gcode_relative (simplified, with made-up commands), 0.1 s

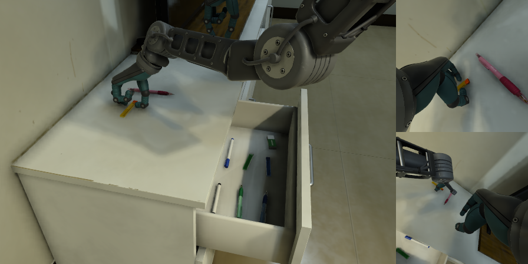R 369 -132 627, -1 0 -100, 100 0 -1, 12, tips 15 27 125, 15 66 126, 6 44 75, -10 40 66. L 582 6 450, 2 18 -98, -100 8 -1, 11, tips 17 -28 106, 18 -65 107, 6 -43 74, -10 -40 66. Camera 229 710 918, 19 -79 -58, -97 -23 0

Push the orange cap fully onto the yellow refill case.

T2 G91 G1 X0.0 Y0.0 Z0.0 A0.0 B0.0 C0.0 S10.0
T2 M100 (thumb) 0.0 -2.6 -0.1
T2 M100 (index) -0.6 2.2 0.6
